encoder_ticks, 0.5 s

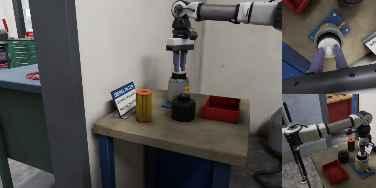R joints -12 95 -88 61 -87 94 -158, 722 441 152, 0 0 -100, -78 63 1, 24. Torso joints 653. Base. Camera -194 339 324, 92 27 -30, 28 -96 -1
1915,3127,1051,2743,1063,3121,248,24,653,0,0,2048

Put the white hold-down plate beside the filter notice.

1911,3150,1063,2738,1076,3142,250,0,653,0,0,2048
